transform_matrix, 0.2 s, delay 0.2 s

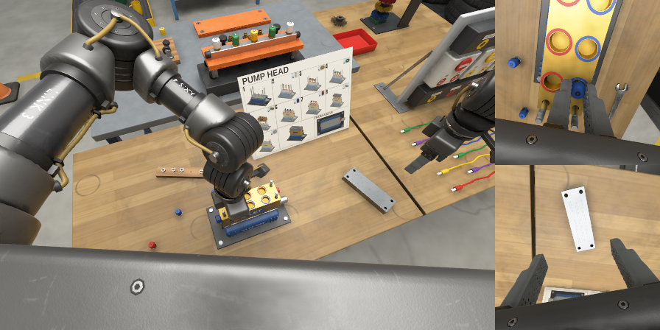R 441 -417 253, 1 0 -100, -69 72 -1, 76. L 320 49 155, 0 0 -100, -92 -39 0, 16. Base. Head 3 60. Camera 116 3 751, 50 2 -87, 5 -100 0
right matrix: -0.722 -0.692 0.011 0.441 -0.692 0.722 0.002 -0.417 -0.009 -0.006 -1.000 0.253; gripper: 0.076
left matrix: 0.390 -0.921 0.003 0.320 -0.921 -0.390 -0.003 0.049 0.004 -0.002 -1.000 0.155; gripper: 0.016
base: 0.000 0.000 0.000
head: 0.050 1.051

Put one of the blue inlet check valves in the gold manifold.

right matrix: -0.722 -0.692 0.010 0.441 -0.692 0.722 0.002 -0.417 -0.008 -0.006 -1.000 0.252
left matrix: 0.390 -0.921 0.003 0.320 -0.921 -0.390 -0.003 0.050 0.004 -0.002 -1.000 0.155; gripper: 0.031
